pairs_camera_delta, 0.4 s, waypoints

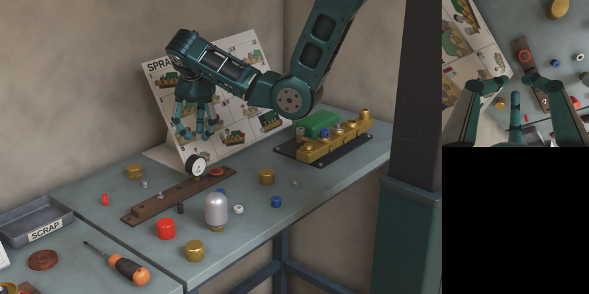R -56 -36 1427, 4 90 44, -18 44 -88, 27, tips 0 -22 153, 19 11 153, -19 11 153. Base. Camera 707, -3 -90 -44

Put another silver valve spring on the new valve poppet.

position x=-114 y=+34 z=-28 rotation rx=-0.3 ry=-2.3 rz=-0.4 grip=-1 thumb thumb_x=+0 thumb_y=+1 thumb_z=-1 index index_x=+0 index_y=+0 index_z=-1 middle middle_x=+0 middle_y=+0 middle_z=-1
